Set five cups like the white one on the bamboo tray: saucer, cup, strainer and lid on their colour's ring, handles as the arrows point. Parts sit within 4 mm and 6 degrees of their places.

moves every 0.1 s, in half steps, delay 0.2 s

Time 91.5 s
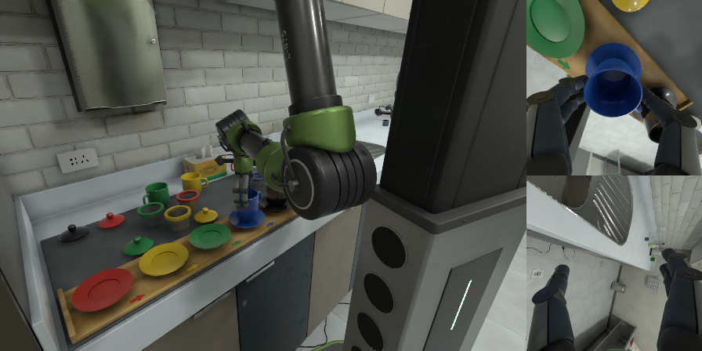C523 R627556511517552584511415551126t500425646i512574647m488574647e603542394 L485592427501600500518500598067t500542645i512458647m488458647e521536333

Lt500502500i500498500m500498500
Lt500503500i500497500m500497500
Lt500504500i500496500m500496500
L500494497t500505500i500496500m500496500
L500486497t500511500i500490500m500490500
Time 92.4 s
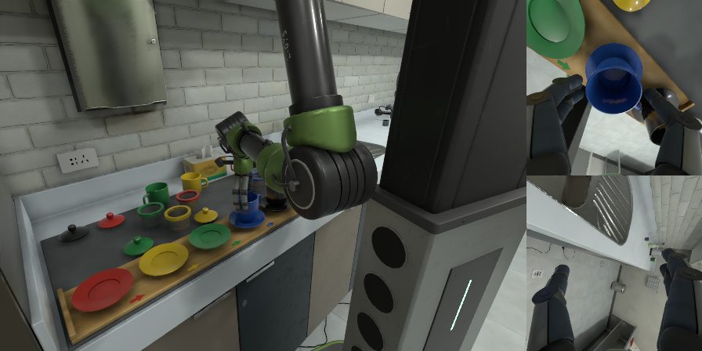C523 R627556511517552584511415551126t500425646i512574647m488574647e603542394 L485591427501600500518500598092t500555646i512446647m488446647e521536333

L497472548500504500500
L494486585500506500500
L492494616500508500500
L490498642500510500500
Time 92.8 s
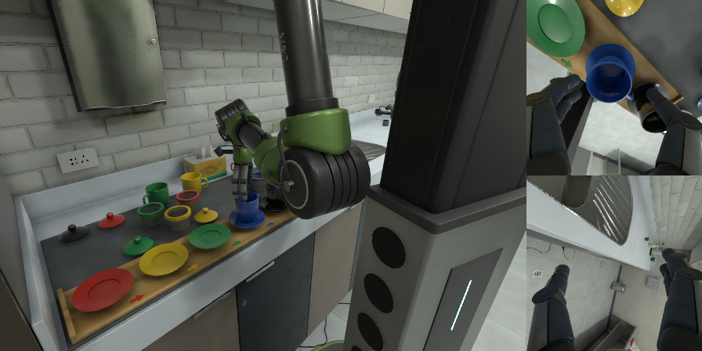C523 R627556511517552584511415551126t500425646i512574647m488574647e603542394 L485584431501600500520500598093t500556645i512445647m488445647e517538339

L490498654500512500500
L491496660500512500500
L491496660502512501500
L489496659503510500500
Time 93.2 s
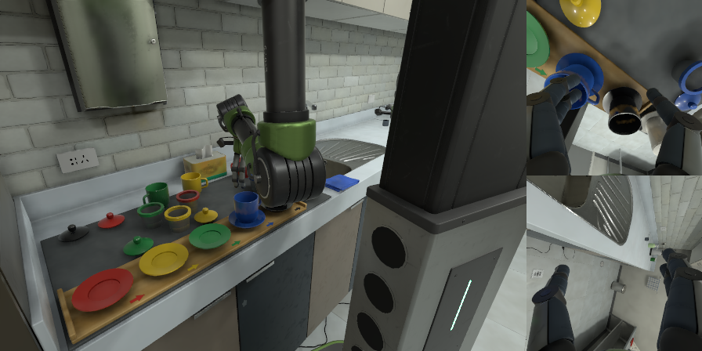C523 R627556511517552584511415551126t500425646i512574647m488574647e603542394 L483584455501600499526501597093t500556645i512445647m488445647e505543362

L489496659503510500500
L489496659503512500500
L489496659502512501500
L489496659502512501500
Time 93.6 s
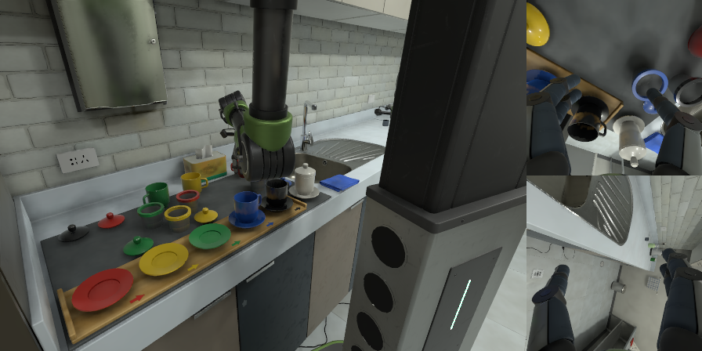C523 R627556511517552584511415551126t500425646i512574647m488574647e603542394 L481584483501600499532500595093t500556645i512445647m488445647e498541388

L491498657502512501500
L489508649503510500500
L492520636503510500500
L493530604
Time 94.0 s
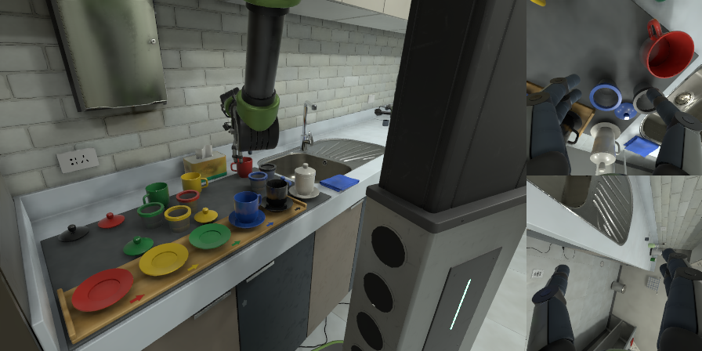C523 R627556511517552584511415551126t500425646i512574647m488574647e603542394 L479584506500600499538501593093t500556645i512445647m488445647e493533407

L495530571502506501500
L497522535
hold
L498502499503500500500
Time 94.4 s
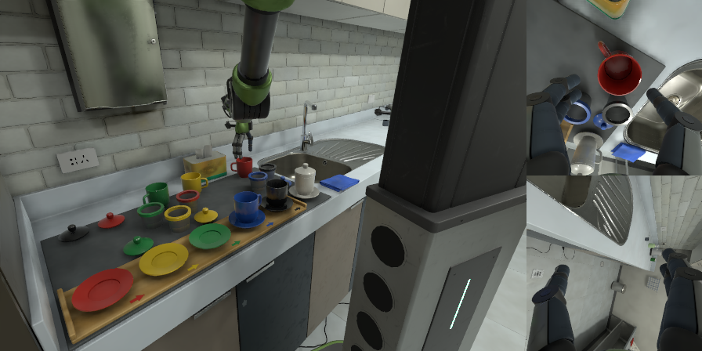C523 R627556511517552583511415551126t500425646i512574647m488574647e603542394 L477589528500600499542501591093t500556645i512445647m488445647e489517430

hold
hold
hold
L498522499
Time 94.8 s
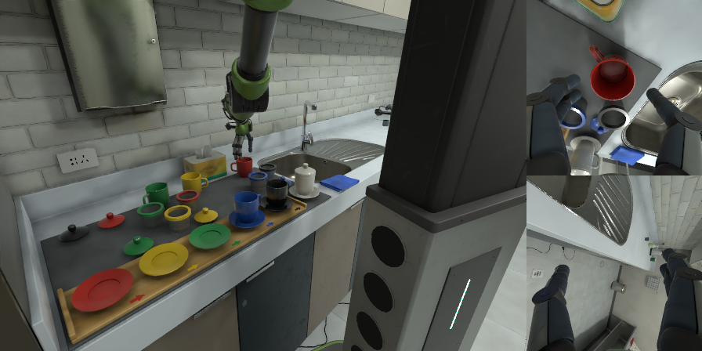C523 R627556511517552584511415551126t500425646i512574647m488574647e603542394 L477590528500600500543500590093t500556645i512445647m488445647e489516430

L497542498
L498552496
L498548496t500496500i500504500m500504500
L499532494502500501500t500488500i500512500m500511500
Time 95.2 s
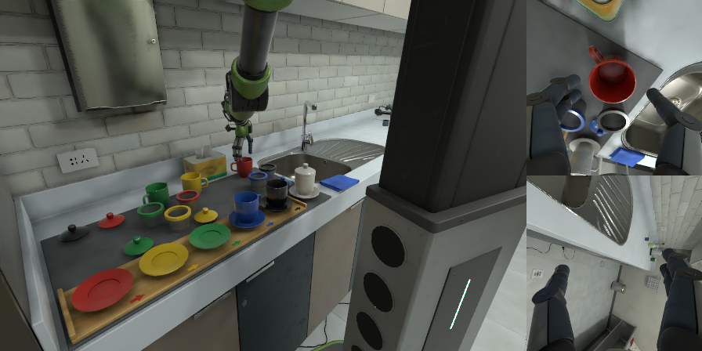C523 R627556511517552584511415551126t500425646i512574647m488574647e603542394 L477594529500600500543500591093t500556645i512445647m488445647e488514432

Lt500488500m500512500
Lt500488500i500512500m500512500
Lt500489500i500511500m500511500
Lt500496500i500503500m500503500
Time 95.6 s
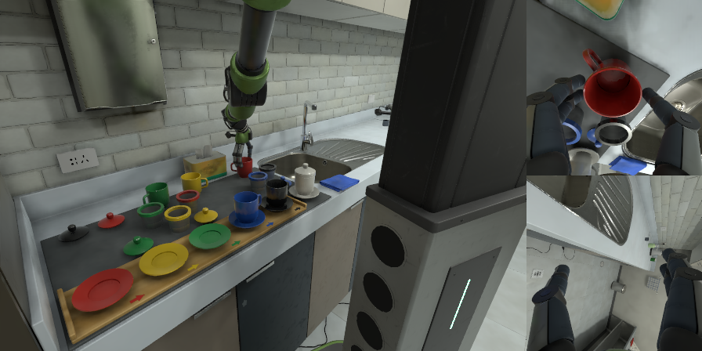C523 R627556511517552584511415551126t500425646i512574647m488574647e603542394 L477600528500600500542500591073t500545646i512455647m488455647e488513433

Lt500490498i500507499m500507499
Lt500482497i500511498m500512498
L501496498i500512499m500513499
L500486497t500481497i500515498m500516498
L498470496500502500500
L486442485500508500500i500516498
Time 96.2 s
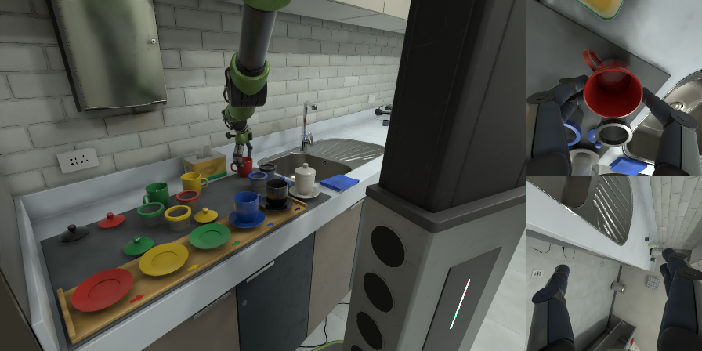C523 R627556511517552584511415551126t500425646i512574647m488574647e603542394 L477600528500600500542500591067t500542645i512458646m488457647e488513433

L473416470500518500500
L449394448500532500500
L431386429500546500500
L415394413500556500500
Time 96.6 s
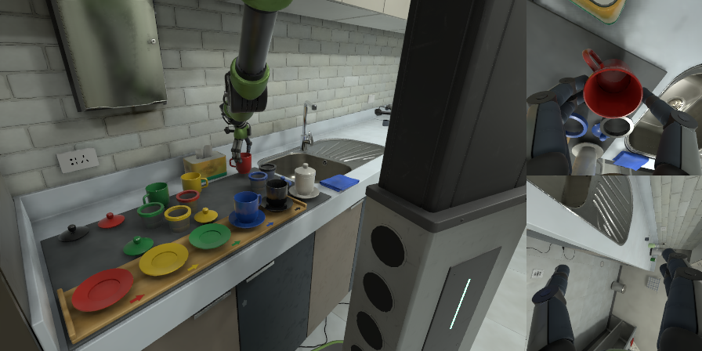C523 R627556511517552584511415551126t500425646i512574647m488574647e603542394 L474590526500600500548500588067t500542645i512458646m488457646e487519426

L407412404502562501500
L406440398503564502500
L409464395506564505500
L414484391514564511500
